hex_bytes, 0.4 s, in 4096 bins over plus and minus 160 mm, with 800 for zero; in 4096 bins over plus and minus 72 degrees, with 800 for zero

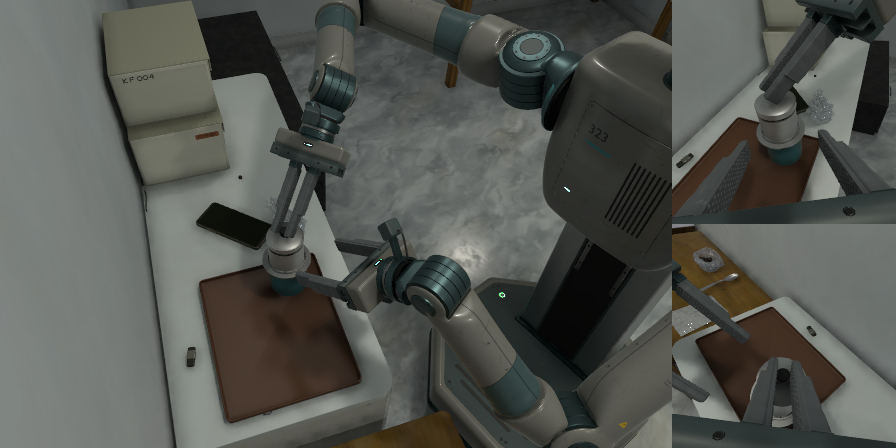R -87 742 637, -33 66 -68, -90 0 44, 17. L -17 770 584, -63 53 57, 67 0 74, 88. Camera 913, 0 75 66, 100 -1 0

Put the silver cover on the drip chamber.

7DB803822800800800F288008008008008008004FA
